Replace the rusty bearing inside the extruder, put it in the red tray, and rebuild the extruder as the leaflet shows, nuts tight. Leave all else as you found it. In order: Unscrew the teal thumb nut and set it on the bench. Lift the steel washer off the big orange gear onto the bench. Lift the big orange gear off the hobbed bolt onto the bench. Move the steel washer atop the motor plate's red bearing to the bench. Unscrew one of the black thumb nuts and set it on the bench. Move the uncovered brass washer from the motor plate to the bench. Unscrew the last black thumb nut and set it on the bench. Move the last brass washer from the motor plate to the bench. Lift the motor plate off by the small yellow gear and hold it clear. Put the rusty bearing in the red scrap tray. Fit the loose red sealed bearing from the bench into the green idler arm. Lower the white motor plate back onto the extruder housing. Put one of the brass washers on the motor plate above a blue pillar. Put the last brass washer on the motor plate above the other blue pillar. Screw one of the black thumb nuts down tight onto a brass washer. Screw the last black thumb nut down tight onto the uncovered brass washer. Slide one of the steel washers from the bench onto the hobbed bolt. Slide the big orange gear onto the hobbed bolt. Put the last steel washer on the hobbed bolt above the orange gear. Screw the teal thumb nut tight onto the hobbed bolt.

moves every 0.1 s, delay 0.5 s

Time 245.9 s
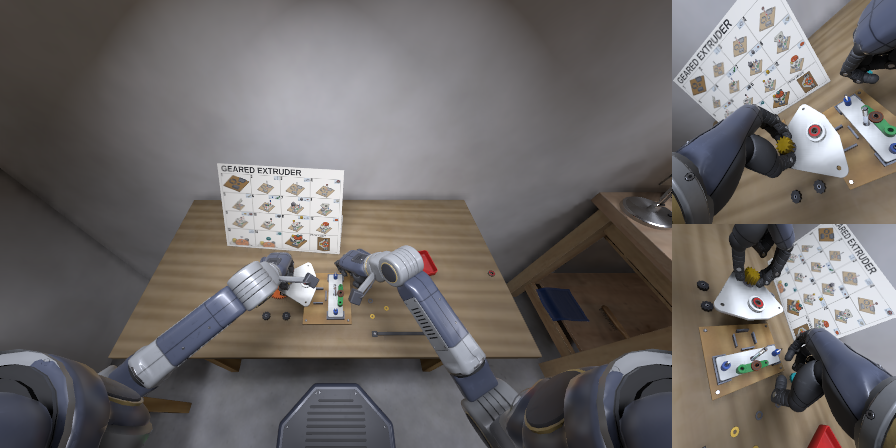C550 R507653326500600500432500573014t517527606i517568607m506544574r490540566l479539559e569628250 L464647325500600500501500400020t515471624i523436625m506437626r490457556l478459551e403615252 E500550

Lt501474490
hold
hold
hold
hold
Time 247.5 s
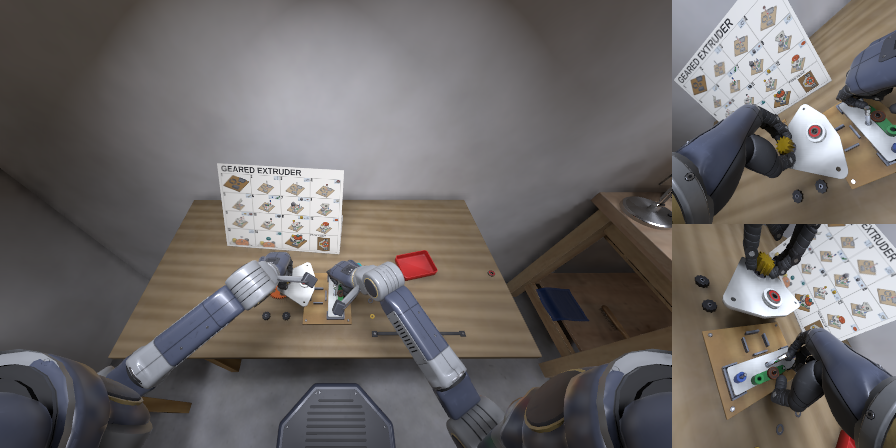C550 R502664325501600499435502576014t517527606i517568607m506544574r490540566l479539559e563629245 L463647325500600500501500400020t515471624i523436625m506437626r490457556l478459551e403615252 E500550

R501505499
hold
hold
hold
Rt500505500i500495500
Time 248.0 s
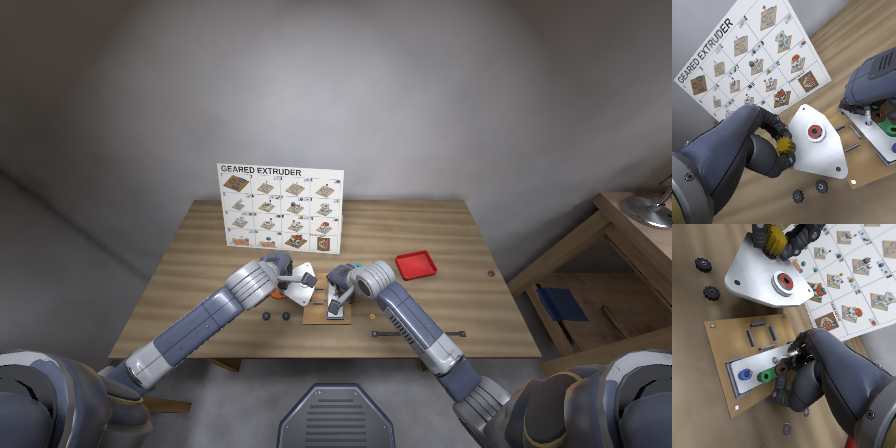C550 R502671325506600493435509576014t517527606i517568607m506544574r490540566l479539559e566628250 L463647325500600500501500400020t515471624i523436625m506437626r490457556l478459551e403615252 E500550

R500499499
Ri500495500
R500499499t500498500i501495500
Rt500499499i500498499
Rt500502498i500497498m501500497r500500498l500500498
Rr500500497
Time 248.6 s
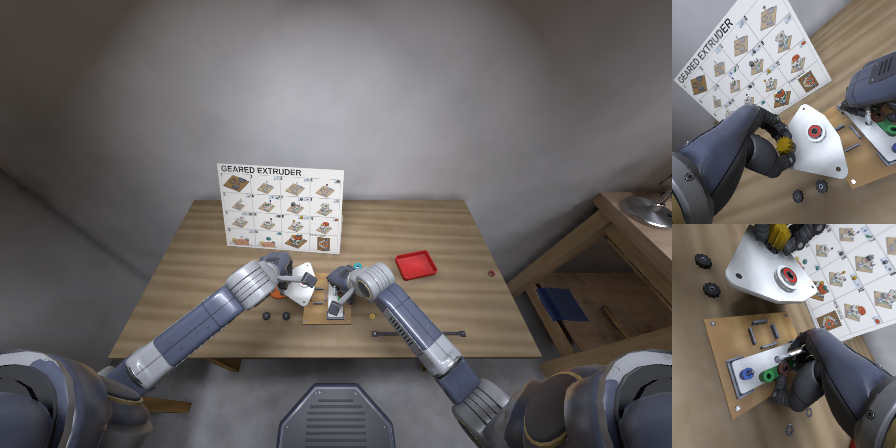C550 R502672325506600494435509576012t517528606i517567607m506544574r490540566l479539559e565628250 L463647325500600500501500400020t515471624i523436625m506437626r490457556l478459551e403615252 E500550

Rt501504499i501497499m500500497l501500497
Rm500500497r500500497
Rt500501500i500497499m500500497r500500497l501501498
R500497499m500500497l500500498
R500495499r499501499l500501498
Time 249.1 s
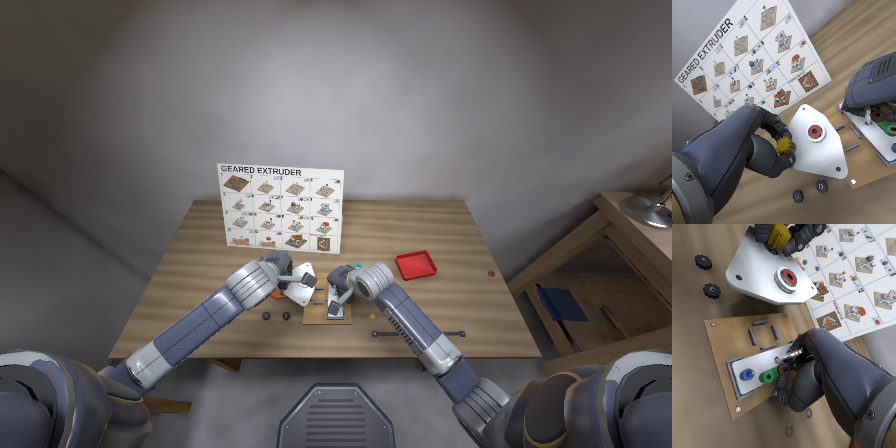C550 R502672325506600493435509576009t517529606i518562607m506543573r490540565l479539559e566628250 L463647325500600500501500400020t515471624i523436625m506437626r490457556l478459551e403615252 E500550

R501494499l500500499
R501493499m500500501
R501493499
R500493498e505499506
R500493499
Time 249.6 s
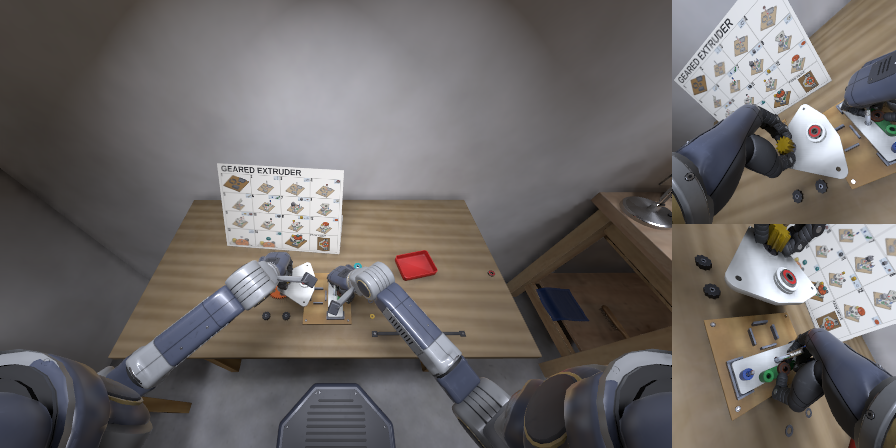C550 R502671325506600493435509576008t518530606i518563608m506543568r491540561l479540555e566628250 L463647325500600500501500400020t515471624i523436625m506437626r490457556l478459551e403615252 E500550

R501494499
R501496499
hold
Lt500474491
hold
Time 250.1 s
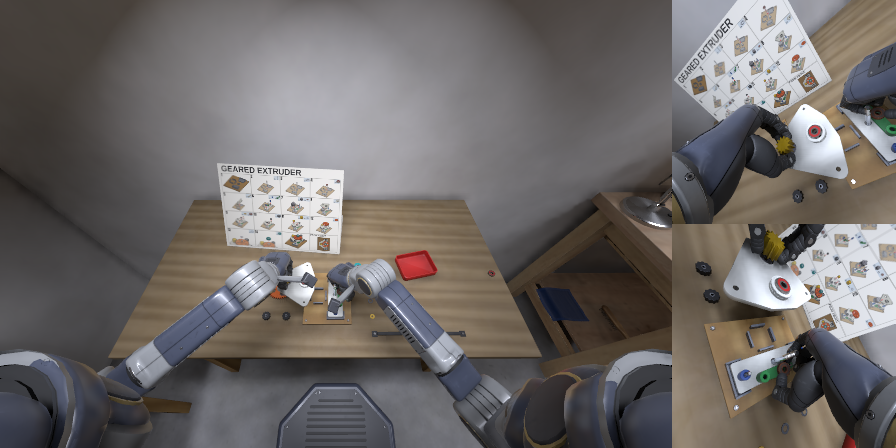C550 R502668325506600494435509576008t518530606i518563608m506543568r490541560l479540554e567628252 L463647325500600500501500400020t515471624i523436625m506437626r490457556l478459551e403615252 E500550

hold
hold
Lt505474491
R500496498
R500488498
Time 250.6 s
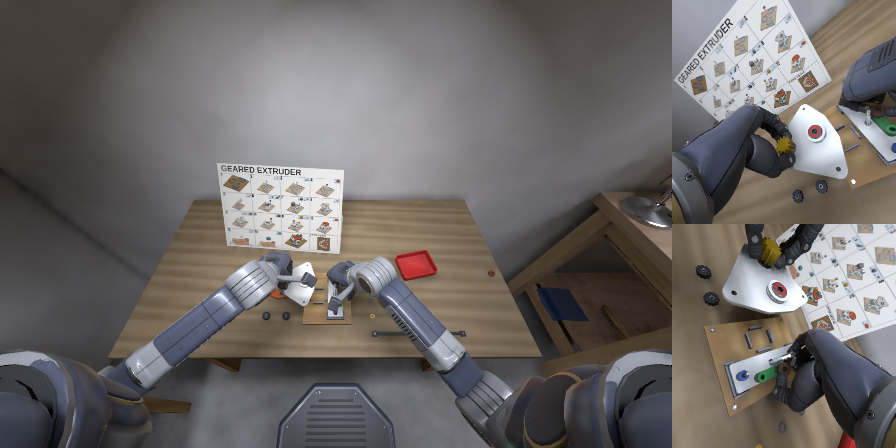C550 R502666325506600494435509576008t518530606i518563608m506543568r490541560l479540554e568627252 L463647325500600500501500400020t514471624i523436625m506437626r490457556l478459551e403615252 E500550

R502478500500499500500
R506469501500498500500
R515469505500495501500 Lt506474490
R529480511499489501500
R540491516499485501500
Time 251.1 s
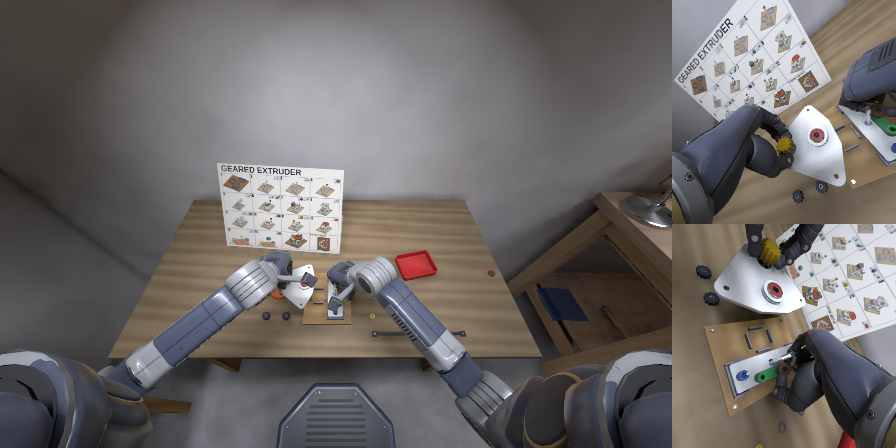C550 R502666325506600493435509576008t518530606i518563608m506543568r490541560l479540554e568627253 L463647325500600500501500400018t511471624i523437625m506438625r490457556l478459551e403615252 E500550

R546498518499483501500
R547503519499483501500e527485512
R546507519499483501500e526483514
R546510518499483502500
R544514517499483502500t500502499m500500499
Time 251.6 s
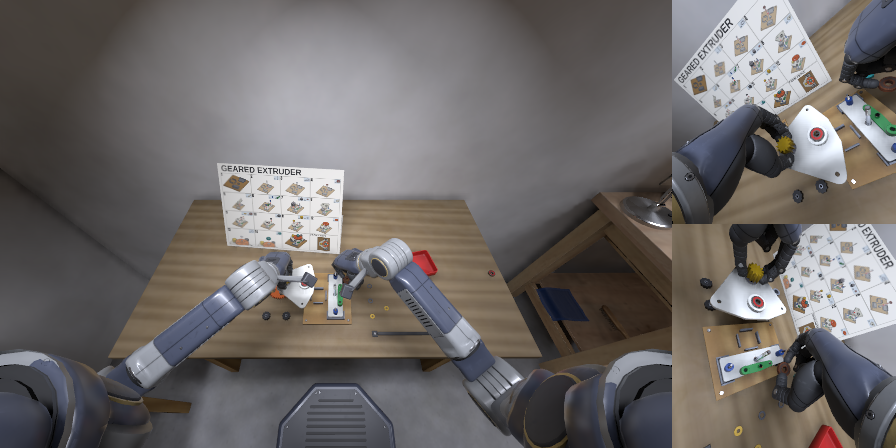C550 R509653328506600494428509569008t518530606i518563608m506543568r490541560l479540554e574625259 L464647325500600500501500400018t513471624i523437625m506438625r490457556l478459551e403615252 E500550

R543516517499483501500i501496499r500501499
R543517518499484500500t500504498i501495498m500501498r500501498l500501499
R543517518500484501500m500501498
R541517516500484501500r500501498l500501499
R536515514500486501500m500500499
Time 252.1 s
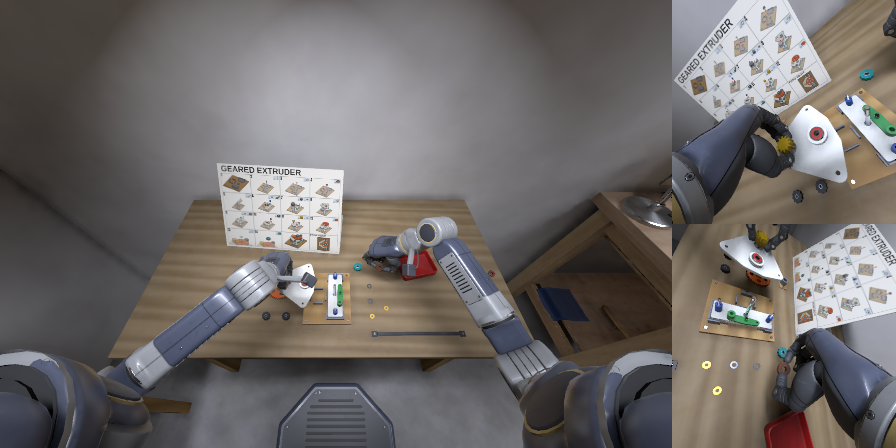C550 R534655339506600493410508543008t518530606i518563608m506543568r490541560l479540554e586617265 L463647325500600500501500400018t513471624i523437625m506438625r490457556l478459551e402615252 E500550

R527510510500490501500 Lt506474490i498515494
R517506505502493501500t500502499i501496499
R508502501505497503500m500500501r500500501l501499501
R502500498506500504500i500497499m500500502r500499502
hold
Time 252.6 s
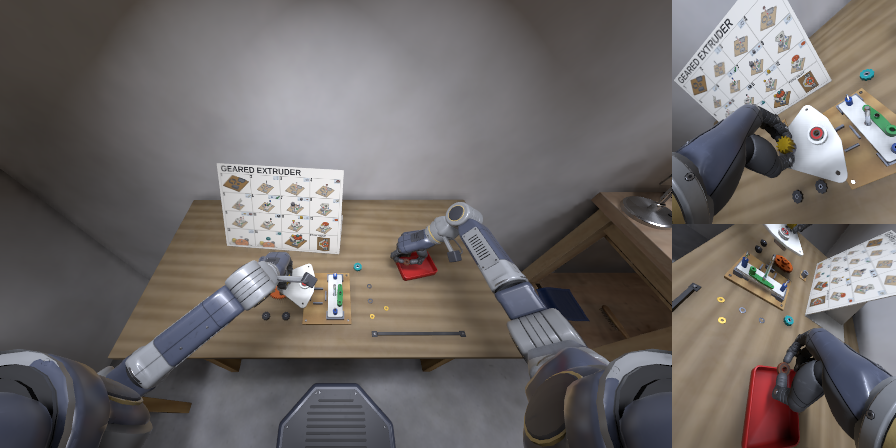C550 R558665349505600493401506513008t518530606i518563608m506544566r490542558l478541553e591607277 L463647325500600500501500400018t513471624i523437625m506438625r490457556l478459551e402615252 E500550

Rl500500501
hold
Lt503474490m500511495
hold
hold
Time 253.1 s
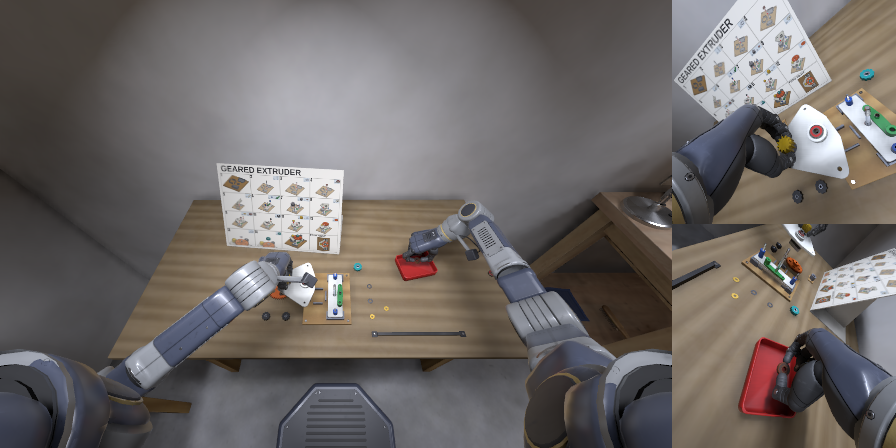C550 R566668353501600499400501502008t518530607i518563608m506544566r490542559l479541554e591604281 L463647325500600500501500400018t515471624i523436625m506439625r490457556l478459551e402615251 E500550

R499499498
hold
hold
hold
R499505499
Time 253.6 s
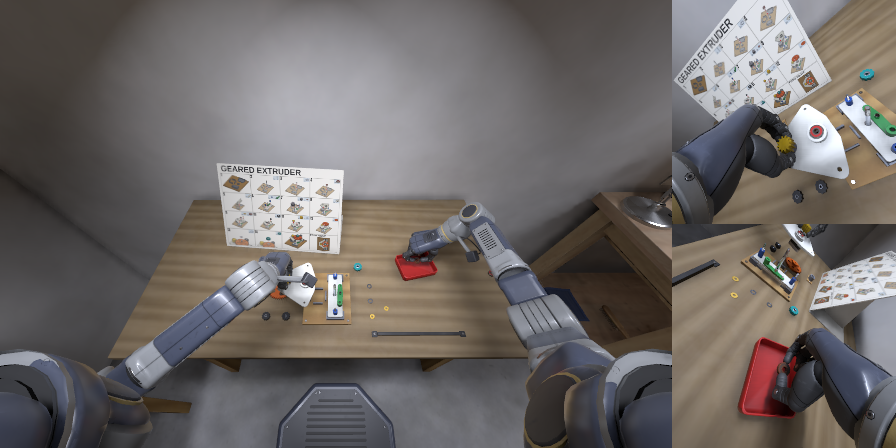C550 R566668353500600500400500503008t518530607i518563608m506544567r490541560l478541554e591605281 L463647325500600500501500400018t515471624i523436625m506439625r490457556l478459551e402615251 E500550

R500511500500499500500
R500513500
R500513500
R500513499
R500511498
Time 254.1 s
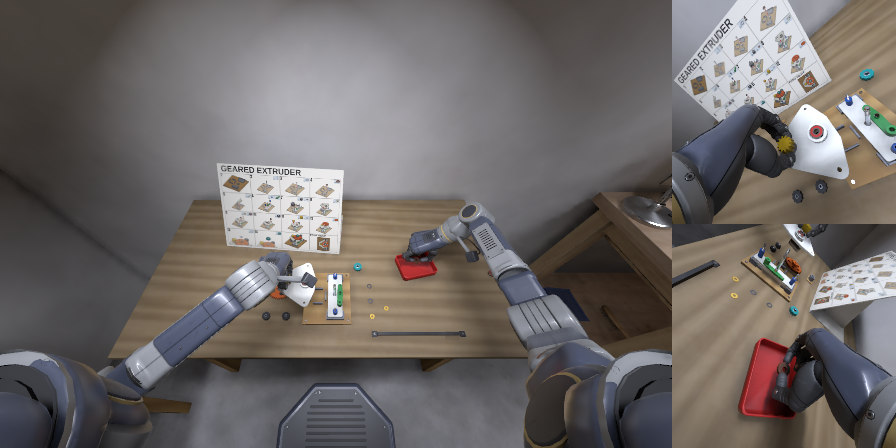C550 R566668353500600500400500503008t518530607i518563608m506544567r490541560l478541554e591605281 L463647325500600500501500400018t515471624i523436625m506439625r490457556l478459551e402615252 E500550

R499507498
R500505499501500500500
hold
hold
hold
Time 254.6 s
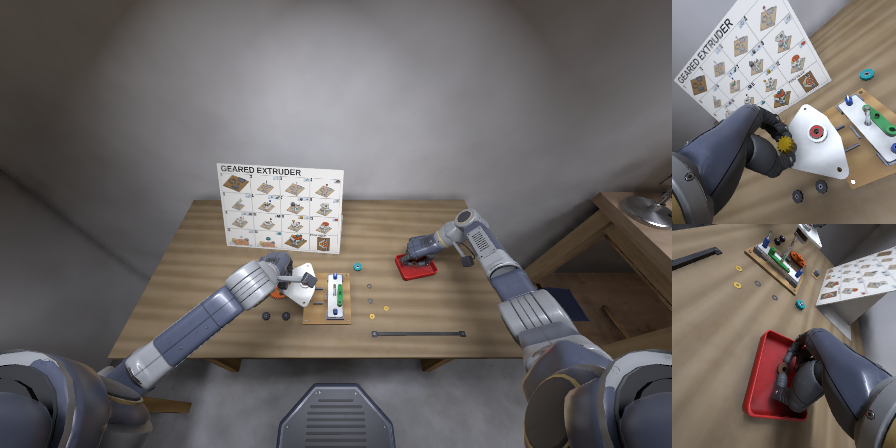C550 R566676353500600500400500502008t518530607i518563608m506544567r490541560l478541554e588605283 L463647325500600500501500400018t515471624i523436625m506439625r490457556l478459551e402615251 E500550

Rt500501500i501498499
Rt500499500i500499500
Rt500498500i500502500
Rt500497500i499503500
Rt499496501i499504500
Rt499496500i499505500m500500502r500500502l500500501
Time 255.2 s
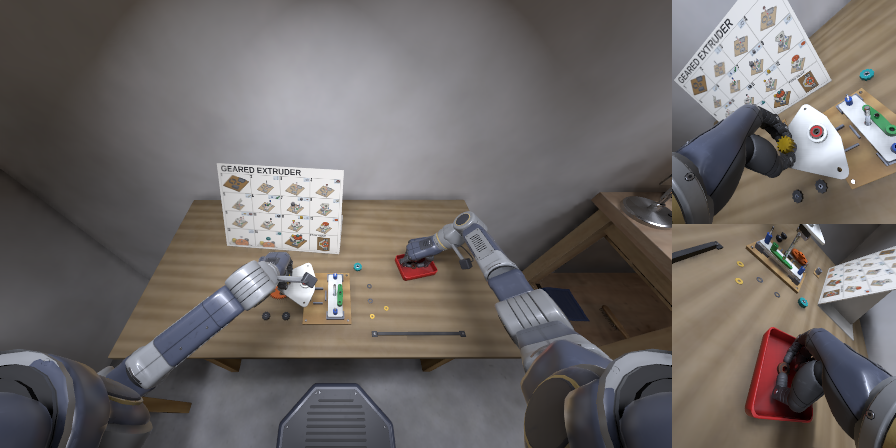C550 R566678353500600500400500502008t518531606i518563608m506544567r490541560l478541554e588605284 L463647325500600500501500400018t515471624i523436625m506439625r490457556l478459551e402615252 E500550

Rm500499504r500499503l500499503
Ri500502499m500499505r500499504l501498503
Rt500499500m500500504r500499503l501499503
Rm500500503r500500502
Rr500500502l500500502
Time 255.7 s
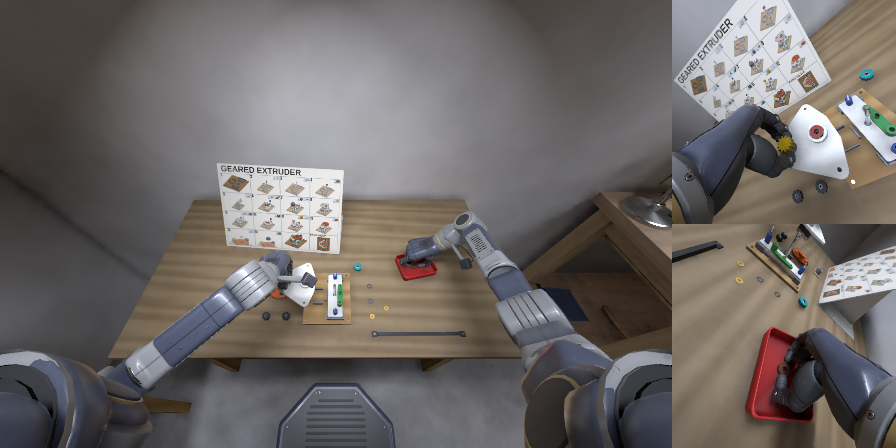C550 R566678353500600500400500502013t517527606i517566608m506544567r490541560l478541554e587605283 L463647325500600500501500400018t515471624i523436625m506439625r490457556l478459551e402615251 E500550

Rl500500501
hold
hold
R499495499e503496501
R499488499
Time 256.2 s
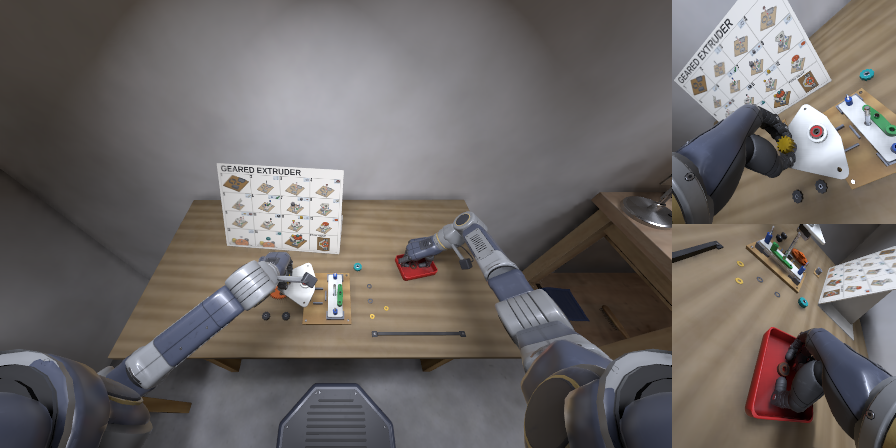C550 R566678353500600500400500502017t517524606i517570608m506543574r490540565l479539559e587605283 L463647325500600500501500400018t515471624i523436625m506439625r490457556l478459551e402615251 E500550

R503481498500502500500
R507475497500504500500
R519478496500511501500
R535489495500520500500
R546497495500527500500
R551500495500529500500e512505475
R552501494500530500500e511503476
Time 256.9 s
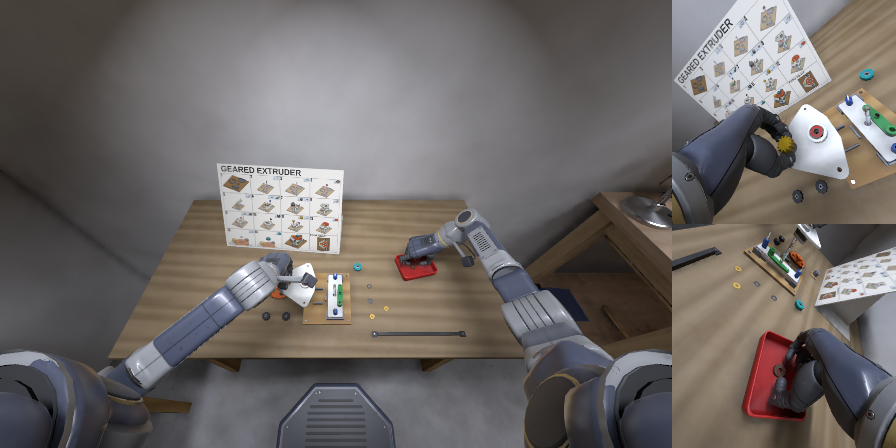C550 R566674353500600500400500503017t517524606i517570608m506543574r490540566l479539559e590605282 L463647325500600500501500400018t515471624i523436625m506439625r490457556l478459551e402615251 E500550

R551500494500530500500e508503478
R551500494500530500500
R551500494500530500500
R551500495500530499500 Lt502474490
R551500495500530499500
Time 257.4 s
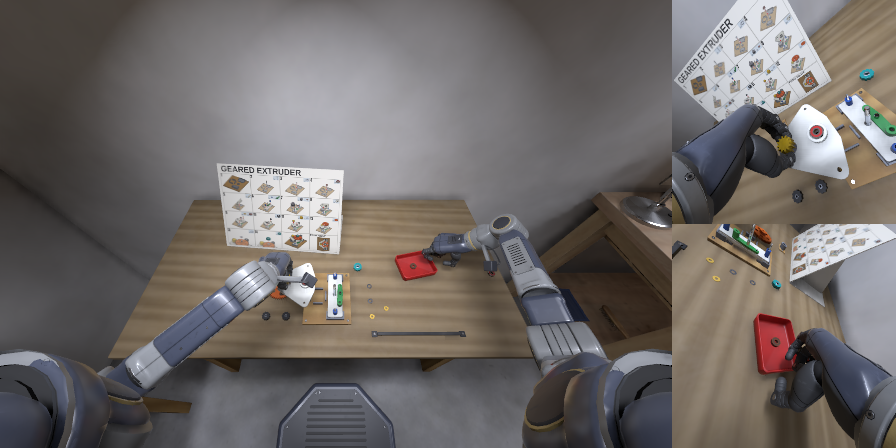C550 R586668351500600500409500541017t517524606i517570608m506543574r490540566l479539559e597607270 L463647325500600500501500400018t515471624i523436625m506439625r490457556l478459551e402615252 E500550

R545501495500526500500
R535501496500520499500e505497495
R522504497500513499500
R509509498501506500500
R501509499501502500500
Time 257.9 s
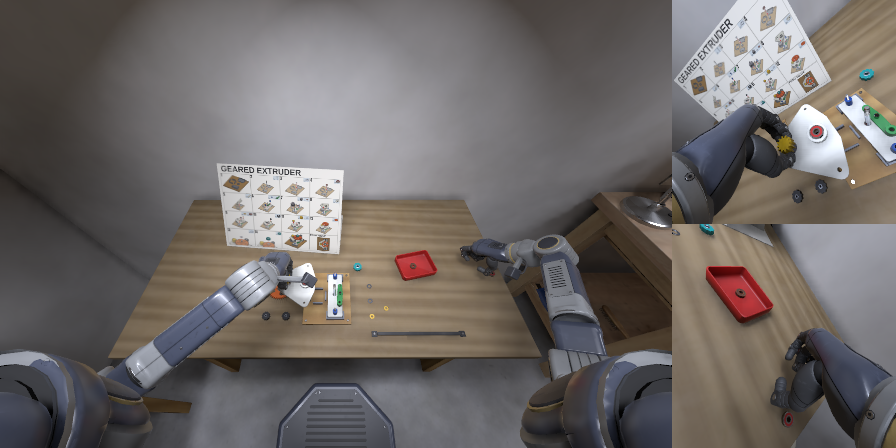C550 R615669349500600500447500585017t517524606i517570608m506543574r490540566l479539559e600609259 L463647325500600500501500400018t514471624i523437625m506438625r490457556l478459551e402615252 E500550

R499504499
R499500499500500499500
hold
hold
R500505499
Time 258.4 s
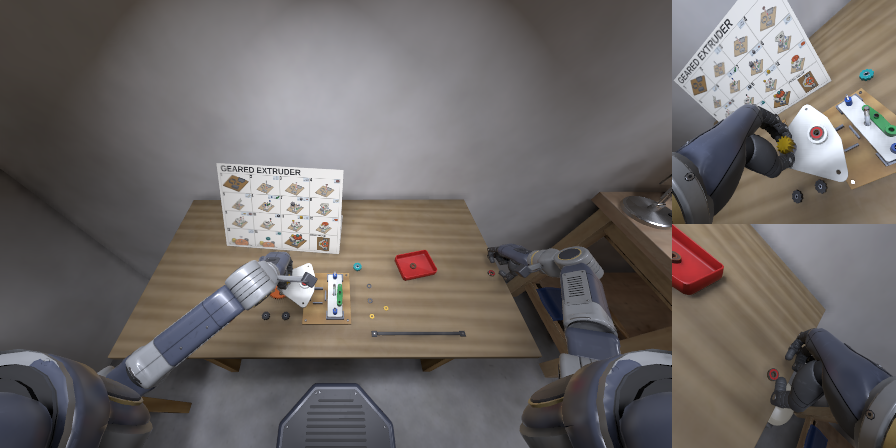C550 R631671348499600500477500597017t517524606i517570608m506543574r490540566l479539559e601608258 L463647325500600500501500400018t513471624i523437625m506438625r490457556l478459551e402615252 E500550

R500511498 Lt505474491m500511496
R500512498 L499499499
R499512498
R499509499
R499505499
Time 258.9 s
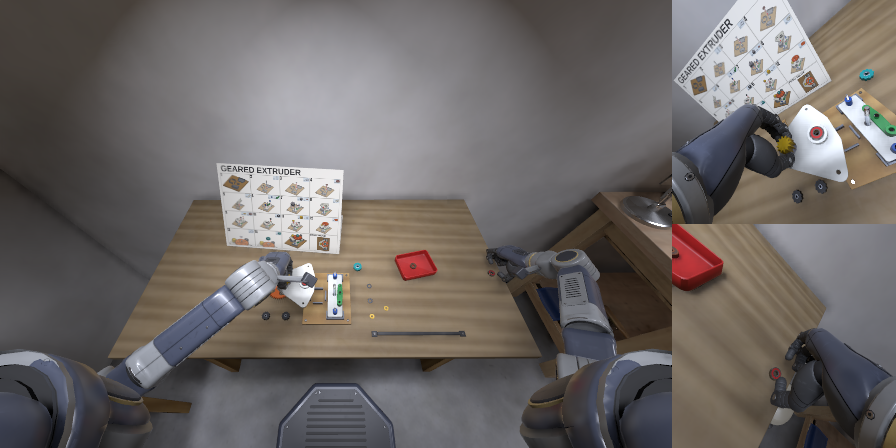C550 R631673347500600500478500597017t517524606i517570608m506543574r490540566l479539559e601609258 L463647325500600500501500400018t513471624i523437625m506438625r490457556l478459551e402615252 E500550

R500501499
R500500499
hold
hold
Rt501505500i501496500
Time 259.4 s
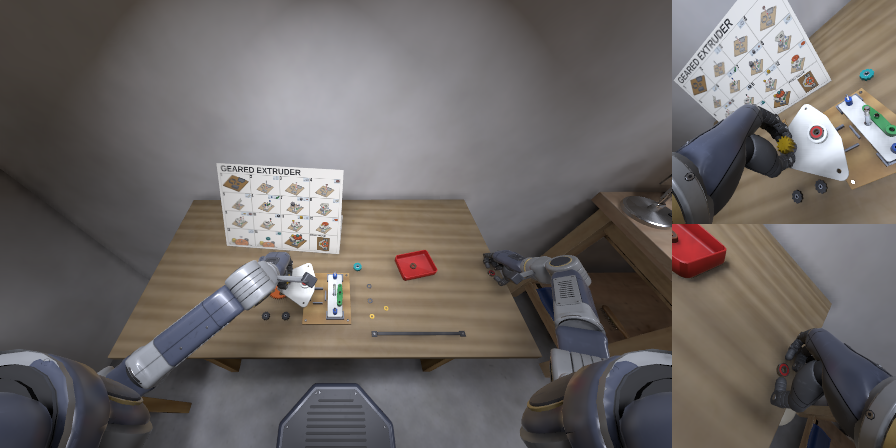C550 R631679347500600500478500597017t517524606i517570608m506543574r490540566l479539559e599609260 L463647325500600500501500400018t514471624i523437625m506438625r490457556l478459551e402615252 E500550

hold
Ri500496500
Rt500502500i500496501
Ri500496501
Rt500502500i501495500
Rt500499499i500499499
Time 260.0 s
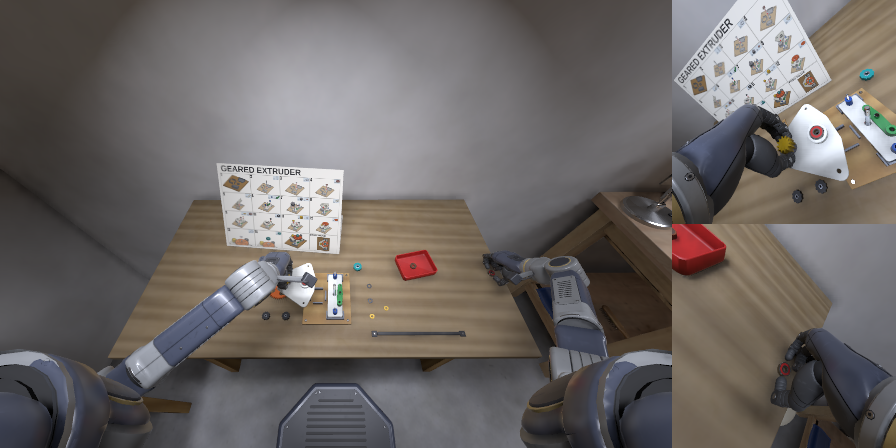C550 R632680347500600500478500597014t517526606i518567607m506543574r490540566l479539559e599609260 L463647325500600500501500400018t514471624i523437625m506438625r490457556l478459551e402615252 E500550

Rt500502498i500498498m500500498r500501498l500501498
R499498499m500500497r500500497l501500497
R499495499t500504499i500497499m500500497r500500497l501500497
R499492499m500500497r500500497l501501498
R499492499i500496499m500500497r500500497l500500498
R499493499m500500497r500500497l500500498
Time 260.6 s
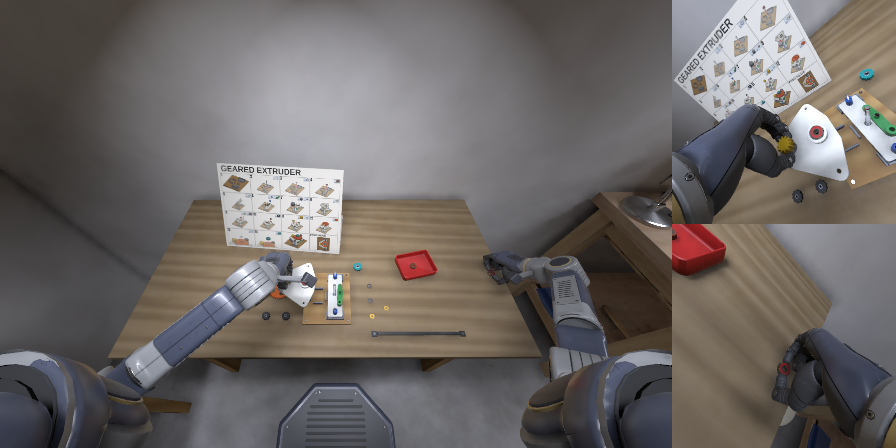C550 R632680347500600500478500597009t517529607i518563608m506543574r490540566l479539559e599609260 L463647325500600500501500400018t514471624i523437625m506438625r490457556l478459551e402615252 E500550

Ri501495498m500500497r500500497l500500498
hold
R500499499m500501498r500501498l500501498
hold
Re504496500
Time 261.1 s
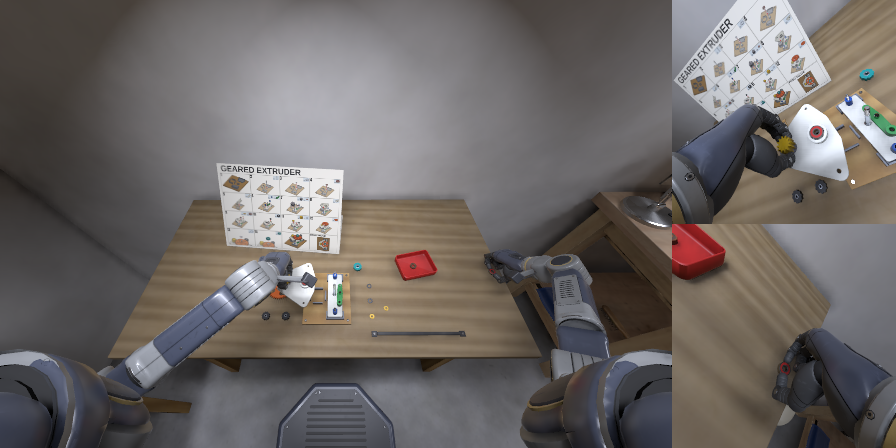C550 R631678347500600500478500597008t517530606i518563608m506543569r490540561l479540556e600609259 L463647325500600500501500400018t514471624i523437625m506438625r490457556l478459551e402615252 E500550

Rm500500499r499502499l500501500e507493498
Re508492498 Lt505473490
Re508493498
hold
hold
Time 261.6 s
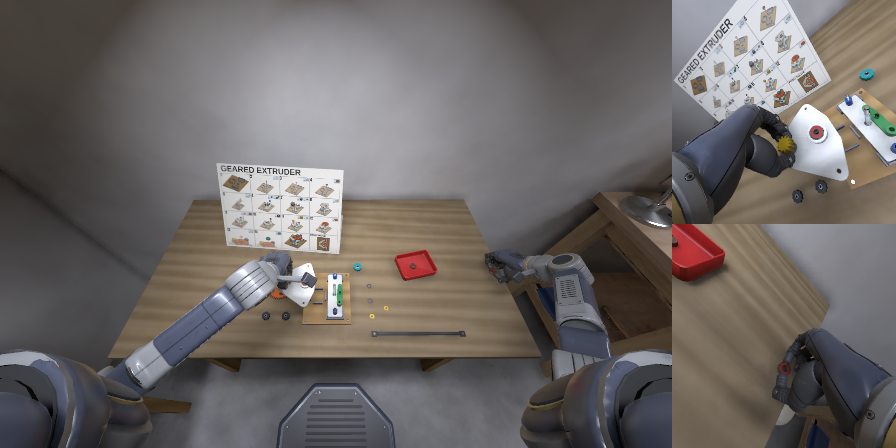C550 R631677347500600500478500597008t518530606i518563608m506544565r490541558l478541552e600609259 L463647325500600500501500400018t514471624i523437625m506438625r490457556l478459551e402615252 E500550

hold
hold
R499490499
R497481498e506496492
R487477496500499500500
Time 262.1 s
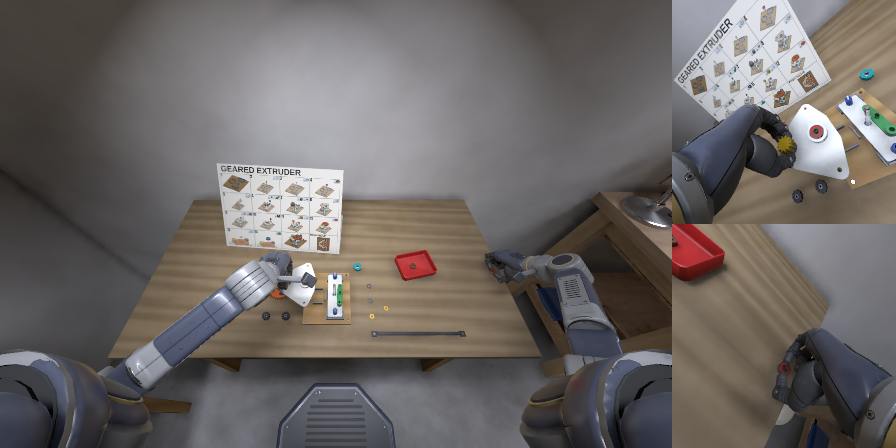C550 R632677347500600500478500597008t518530606i518563608m506544565r490543557l478542552e603606258 L463647325500600500501500400018t515471624i523437625m506439625r490457556l478459551e402615252 E500550

R474477495500497500500
R461482493500496500500
R452486491500495500500e492511480
R449488490500494500500e491511482
R448488491500494501500e489511486
R448489491500494501500e488511489
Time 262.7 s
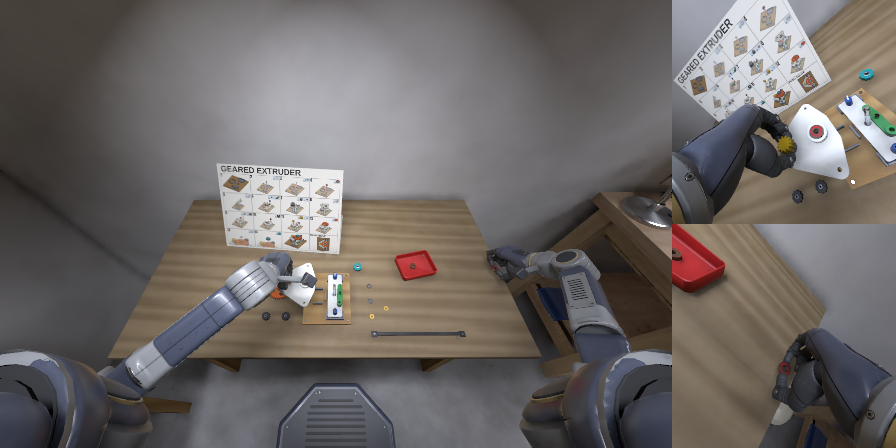C550 R629671347500600500477500597008t518530606i518563608m506544565r490543557l478542552e605606254 L463647325500600500501500400018t515471624i523437625m506439625r490457556l478459551e402615251 E500550

R449489491500495500500e488510491
R449488490500495500500
R449488490500494500500
R449489490499494500500
R449489491499494501500
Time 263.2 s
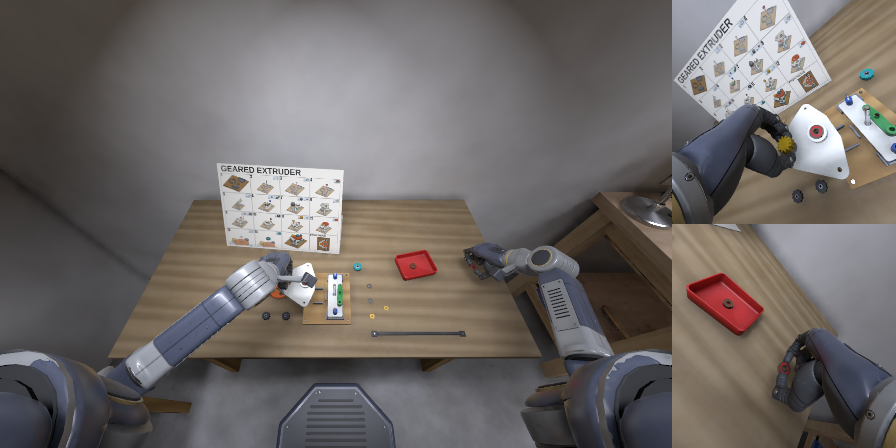C550 R604663343500600500468500595008t518530606i518563608m506544565r490543557l478542552e600612243 L463647325500600500501500400018t515471624i523437625m506439625r490457556l478459551e402615252 E500550

R449490491500494501500e491505502
R449490490500495500500
R449492490500495500500
R448494490500494501500
R448497491500494501500
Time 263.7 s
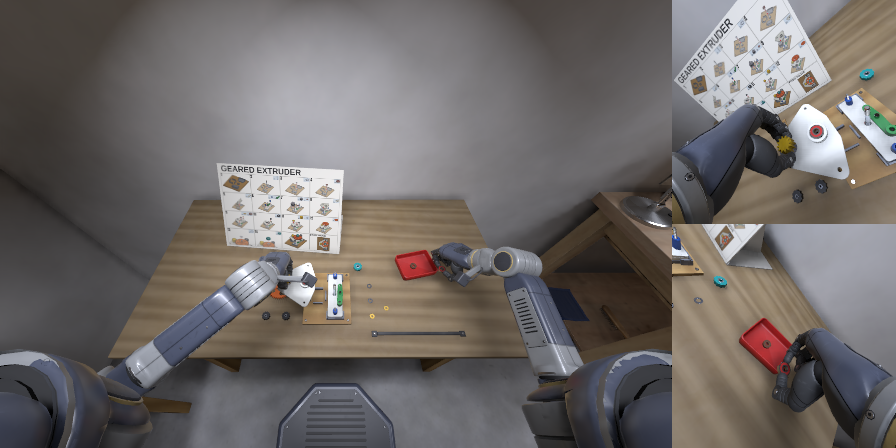C550 R576657338501600500458500591008t518530606i518563608m506544565r490543557l478542552e592618239 L463647325500600500501500400018t515471624i523437625m506439625r490457556l478459551e402615252 E500550

R448499491500494500500
R448499490500494500500
R449499490500494500500 Lt503473490i498515495
R449500490500495500500
R450500490500495500500
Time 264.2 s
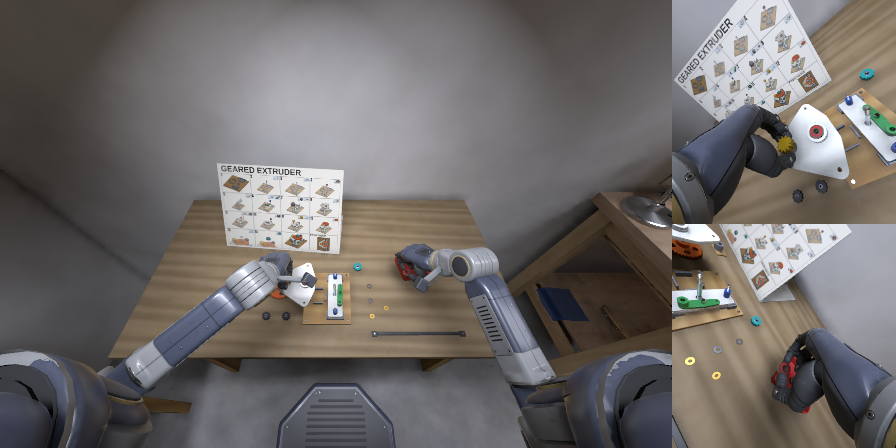C550 R548652333500600500449500586008t518530606i518563608m506544565r490543557l478542552e586622240 L463647325500600500501500400018t515471624i523437625m506439625r490457556l478459551e402615252 E500550

R455504491501495500500
R463510493501496501500e492501513
R477521495500497501500
R490530497
R497528498
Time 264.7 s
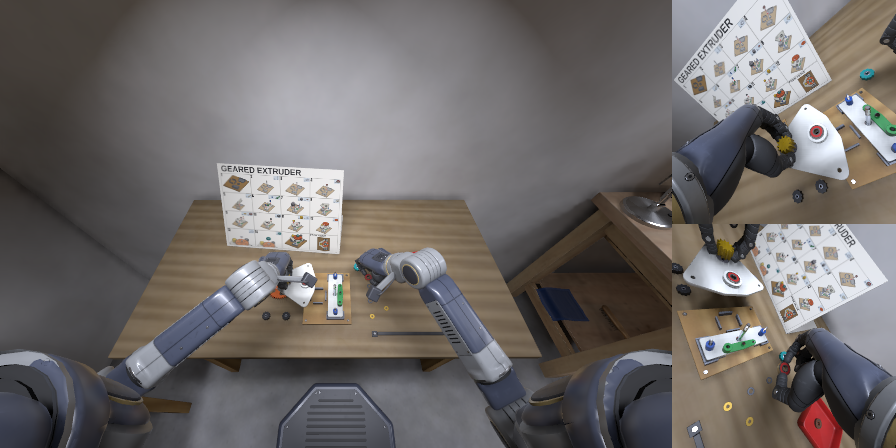C550 R519652328500600500440500580008t518531606i518563608m506544565r490543557l478542552e577625247 L463647325500600500501500400018t515471624i523437625m506438626r490457556l478459551e402615252 E500550

R500520499
R501510499
hold
hold
hold
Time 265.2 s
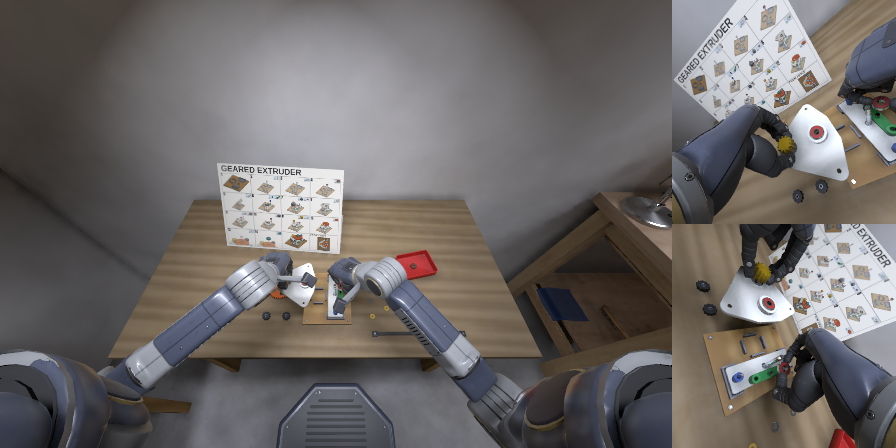C550 R502661325500600500434500576008t518531606i518563608m506544565r490543557l478542552e572627251 L463647325500600500501500400018t514471624i523437625m506438626r490457556l478459551e403615252 E500550

hold
hold
R501500499
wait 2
R501499499
hold
R501500499500500499500
R501504499497500497500
R500507499495500495500
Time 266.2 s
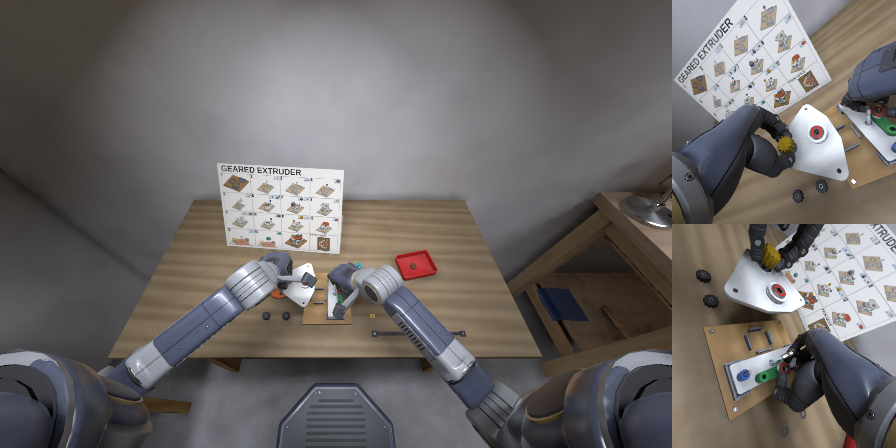C550 R502667325500600500435500576008t518531606i518563608m506544565r490543557l478542552e571627248 L463647325500600500501500400018t514471624i523437625m506438626r490457556l478459551e403615252 E500550

R499506500496500496500
R500504500498500498500
R501503499
R501503498t501502500
R500502498
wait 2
